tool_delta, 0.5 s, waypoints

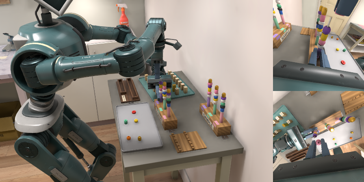R 60 495 1072, -1 100 0, -9 0 -100, 17. L 75 612 1083, 0 34 -94, -100 0 0, 11. Base. Camera 1478, -3 47 88, 100 6 0

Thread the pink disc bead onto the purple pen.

R516490484500501499493 L500500500499500500489 B500500500
